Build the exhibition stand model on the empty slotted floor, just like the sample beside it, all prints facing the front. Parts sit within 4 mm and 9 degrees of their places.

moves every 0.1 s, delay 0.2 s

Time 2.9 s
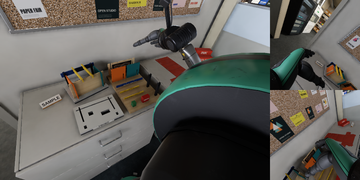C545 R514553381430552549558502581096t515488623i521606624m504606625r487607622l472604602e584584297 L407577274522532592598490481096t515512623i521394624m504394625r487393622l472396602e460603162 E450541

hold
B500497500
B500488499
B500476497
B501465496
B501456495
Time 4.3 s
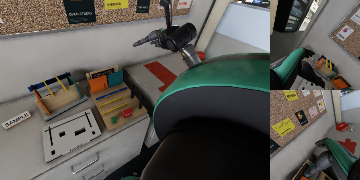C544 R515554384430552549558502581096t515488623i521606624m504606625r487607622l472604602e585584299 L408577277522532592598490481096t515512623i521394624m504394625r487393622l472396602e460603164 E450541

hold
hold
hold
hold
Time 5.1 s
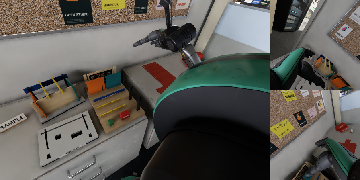C545 R515552385430552550559502581096t515488623i521606624m504606625r487607622l472604602e584583300 L407576279522532592597490480096t515512623i521394624m504394625r487393622l472396602e458602167 E450541

E512504
E538513
E568524
E588531
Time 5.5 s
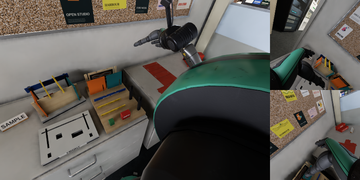C544 R514551380430552549558502581096t515488623i521606624m504606625r487607622l472604602e584582296 L407575273522532592598490481096t515512623i521394624m504394625r487393622l472396602e459601161 E452542

E586530
E562521
hold
hold
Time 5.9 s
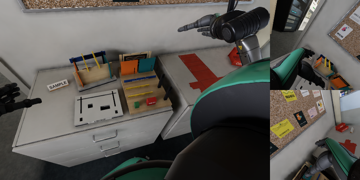C552 R558550371448552568580502560096t515488623i521606624m504606625r487607622l472604602e600581270 L424573301548532582588490453096t515512623i521394624m504394625r487393622l472396602e441600178 E471549

hold
hold
hold
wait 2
Rr500499500
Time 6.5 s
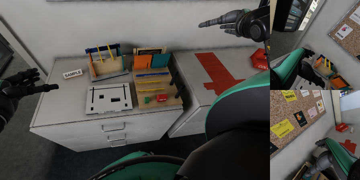C555 R573548367455552573586502551096t515488623i521606624m504606625r487607622l472604602e604579263 L433571312557532576582490443096t515512623i521394624m504394625r487393622l472396602e436598189 E474550

Ri501500500m501500500r500482501l500495503
Ri502500500r501452490l503467506
Rm502500500r502437461l507440489
Ri502500500r502456449l507442460
Rr501482461l502470454
Rr501498480l501495469
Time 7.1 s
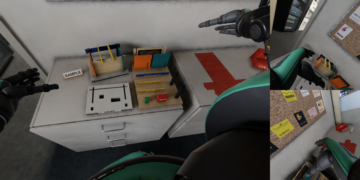C555 R573548367455552573586502551096t515488623i523605624m505606625r489547598l477555602e604579263 L433571312557532576582490443096t515512623i521394624m504394625r487393622l472396602e436598189 E474550

Rl501501491
Rr500500495l501499497 L499500500
Rr500500498l500500498 L492500498500498500500
Rl500500498 L483500496500495500500
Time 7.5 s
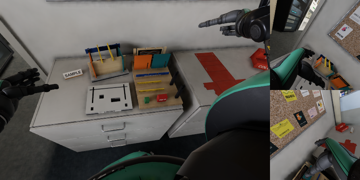C555 R573548367455552573586502551096t515488623i524605624m506606625r490540568l479539562e604579263 L433571312557532576582490443096t515512623i521394624m504394625r487393622l472396602e436598189 E474550

Rl500501499 L470499492500491500500
L460499488500488500500
L454500484500487500500
L455500483500487500500
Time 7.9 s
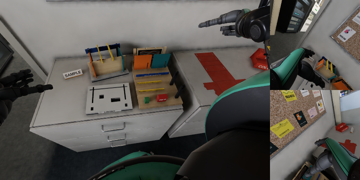C555 R573548367455552573586502551096t515488623i524605624m506606625r490540566l479539560e604579263 L426571311552532579585490448096t515512623i521394624m504394625r487393622l472396602e436597187 E474550

L463500485500488500500
L474500488500491500500
L486500493500495500500
hold
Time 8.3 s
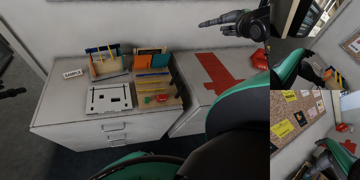C555 R573548367455552573586502551096t515488623i524605624m506606625r490540566l479539560e604579263 L407571304536532588593490465096t515512623i521394624m504394625r487393622l472396602e439597184 E474550

hold
L500500500
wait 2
R497500500500499501500
R493501500500497502500
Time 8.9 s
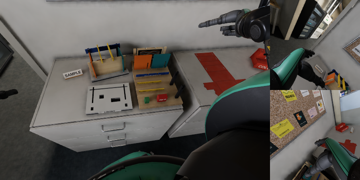C555 R573548367455552573586502551096t515488623i524605624m506606625r490540566l479539560e604579263 L405571303534532589594490468096t515512623i521394624m504394625r487393622l472396602e439597183 E474550

R487503501499494504500
R482504501499492506500e500500499
R476505501499490509500e501499498
R471506499499487511500e500500497
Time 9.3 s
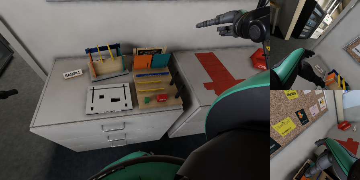C555 R568549367448550569582507557096t515488623i524605624m506606625r490540566l479539560e604579263 L405571303534532589594490468096t515512623i521394624m504394625r487393622l472396602e439597183 E474550

R466506498498485514500e499501498
R462504495498484516500e499501498
R459500493498483519500e499501498
R457498490497482522500e499502497
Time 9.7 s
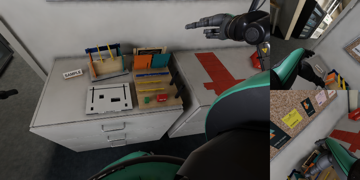C555 R554550366428540557567522571096t515488623i524605624m506606625r490540566l479539560e604579262 L405571303534532589594490468096t515512623i521394624m504394625r487393622l472396602e439597183 E474550

R457493487497481526500e498502497
R458489485496481529500e499502496
R461484483495482532500e499502496
R466478483494483535500e499501496
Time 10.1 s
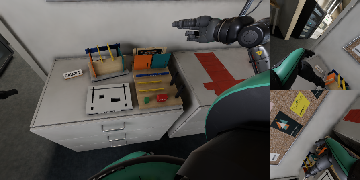C555 R536547360407513535537543583096t515488623i524605624m506606625r490540566l479539560e603580261 L405571303534532588594490468096t515512623i521394624m504394625r487393622l472396602e439597183 E474550

R473473483492485537500e498502496
R482470486491487540500e497502496
R491468490488489542500e498502496
R501469497486491543500e498502496
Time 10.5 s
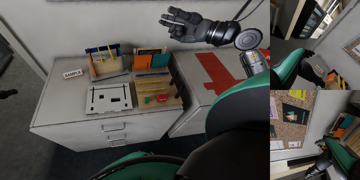C555 R525536353407468516493559580096t515488623i524605624m506606625r490540566l479539560e603580259 L405571303534532589594490468096t515512623i521394624m504394625r487393622l472396602e439597183 E474550

R510471503483493544500e498502496
R517477509481496544500e498502495
R520483512479497542500e499501495
R519491513477498540500e501499495
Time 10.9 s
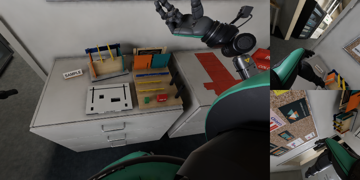C555 R529523354439424521450558564096t515488623i524605624m506606625r490540566l479539560e602581258 L405571303534532589594490468096t515512623i521394624m504394625r487393622l472396602e439597183 E474550

R518500515474498538500e502498495
R517512518471499536500e502498495
R515523520469500533500e502497496
R512535520466500529500e503496496
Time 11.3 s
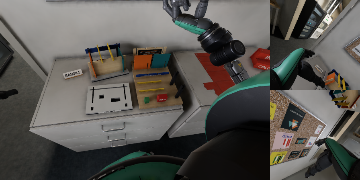C555 R538522361482415550421543545096t515488623i524605624m506606625r490540566l479539560e603580256 L405571303534532589594490468096t515512623i521394624m504394625r487393622l472396602e439597183 E474550

R506545518464499526500e503497496
R501551513463499524500e503497496
R495556507462499521500e503497496
R490559500462497517500e503496496
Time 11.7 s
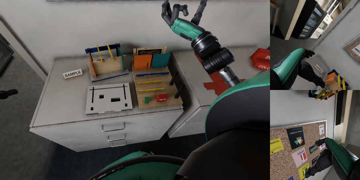C555 R542537369507441581409530529096t515488623i524605624m506606625r490540566l479539560e604579255 L405571303534532589594490468096t515512623i521394624m504394625r487393622l472396602e439597183 E474550

R486560492463496515500e503496497
R483558485464495513500e504496497
R480555480466494511500e504496498
R479549475468493509500e503496498
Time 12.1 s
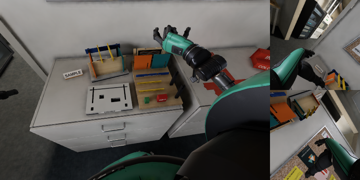C555 R537566368511497599402518511096t515488623i524605624m506606625r490540566l479539560e605578253 L405572303534532588594490468096t515512623i521394624m504394625r487393622l472396602e439597183 E474550

R479543472471493507500e503497499
R480537470473493506500e503497499
R482531471476493505500e502497500
R484525472479493504500e502497499
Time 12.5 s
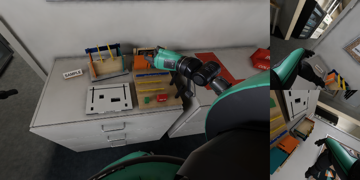C555 R530583358502534594401510498096t515488623i524605624m506606625r490540566l479539560e605577252 L405571303534532589594490468096t515512623i521394624m504394625r487393622l472396602e439597183 E474550

R487520474483494503500e502498499
R489515478486495503500e502499500
R492510483489496502500e501499500
R495506489493497502500e501499500
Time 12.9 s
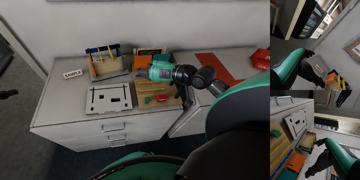C555 R523595345491559580401502487096t515488623i524605624m506606625r490540566l479539560e606576251 L405572303534532588594490468096t515512623i521394624m504394625r487393622l472396602e439597183 E474550

R497503494497499501500e501499500
Re500500501
hold
hold
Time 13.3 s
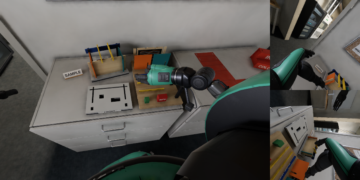C555 R521597342488564576401500485096t515488623i524605624m506606625r490540566l479539560e607576251 L405571303534532589594490468096t515512623i521394624m504394625r487393622l472396602e439597183 E474550

hold
R501511498499500500500t500504501i500493501m500496500
R501523495t500510501i500487501m500490500
R502538485t500511501i500486501m500488500
R503545476t500513500i500489500m500488500
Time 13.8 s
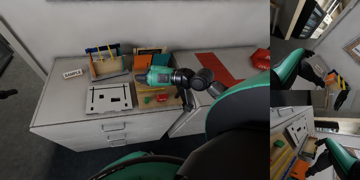C555 R522601341488565575401500485093t515492624i524598626m506602625r490540566l479539560e606575250 L405571303534532589594490468096t515512623i521394624m504394625r487393622l472396602e439597183 E474550

R504551472499501499500t500512500i500489500m500488500e496494469
R503550475t500513500i500490500m500488500e496496478
R501543488t500506500i500496500m500489500e497501493
R500533501t500505500i500496500m500495500e498505506
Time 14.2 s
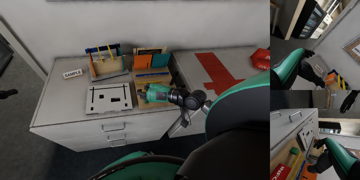C555 R523620331489565575401500486062t515508624i524583626m506586625r490540566l479539560e605573239 L405571303534532589594490468096t515512623i521394624m504394625r487393622l472396602e439597183 E474550

R500517506t500501500i500499500m501500500
R500506503t500509499i499494499m500497499r500501498l500500499
Rt500501500i500499500m500498500r500501500l501500500
Rt500506500i500497500m500496500r500500499l500500499
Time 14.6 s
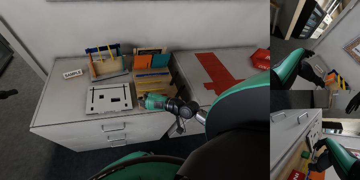C555 R523629332489565575401500485052t515513624i524579625m507581625r490540566l478539560e605575240 L405571303534532588594490468096t515512623i521394624m504394625r487393622l472396602e439597183 E474550

Rt500498500i500502500m500500501r500500501l501500500
R500503502t500504500i500495500m500495500
R499509505t500504500i500495500m500495500
R498515508500499499500m500495500
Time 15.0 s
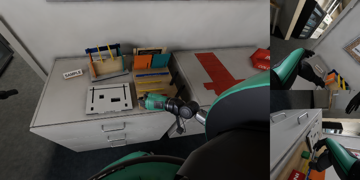C555 R523629332489565575401500485047t515516624i524578625m506578626r490540566l479539559e605575241 L405571303534532589594490468096t515512623i521394624m504394625r487393622l472396602e439597183 E474550

R498517509t500504500i500495500m500495500
R498516508t500503500i500495500m500495500
R499515506t500503500i500495500m500495500
R500510505t500504500i500495500m500495500
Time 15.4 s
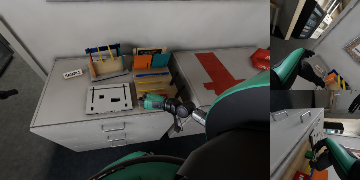C555 R522636335489566575401501484034t515521624i524570625m506571625r490540566l479539559e604577246 L405571303534532589594490468096t515512623i521394624m504394625r487393622l472396602e439597183 E474550

R500506502i500495500m500495500
Rt499504500i500495500m500495500
Rt499504500i500495500m500495500
Rt500504500i500494500m500495500
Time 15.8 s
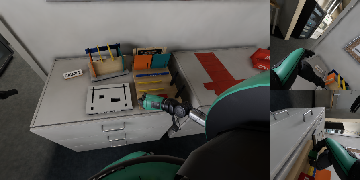C555 R521638336489565575401501484025t515525624i523565626m506565625r490540566l479539559e604578248 L405571303534532589594490468096t515512623i521394624m504394625r487393622l472396602e439597183 E474550

Rt500499500i500494500m500499500
Rt500503499i500498499m500498499
Rt501511498i500496498m500495498r500500498l500500499
Rt501518495i499493497m500492496r500500497l500500497
